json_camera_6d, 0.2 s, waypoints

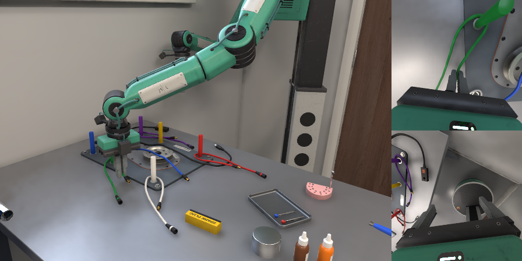R -54 -187 1461, 3 97 22, 7 -22 97, 110. L -220 124 976, -2 93 37, 80 -21 57, 5. Camera 500, 2 -93 -36
{"right": {"position": [-0.054, -0.187, 1.461], "rotation": [-0.997, 0.010, 0.077, 0.073, -0.223, 0.972], "gripper": 0.110}, "left": {"position": [-0.220, 0.124, 0.976], "rotation": [-0.603, -0.309, 0.735, 0.797, -0.208, 0.567], "gripper": 0.005}}

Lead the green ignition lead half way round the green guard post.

{"right": {"position": [-0.054, -0.187, 1.461], "rotation": [-0.997, 0.010, 0.076, 0.072, -0.223, 0.972], "gripper": 0.110}, "left": {"position": [-0.220, 0.124, 0.976], "rotation": [-0.603, -0.309, 0.736, 0.798, -0.208, 0.566], "gripper": 0.015}}
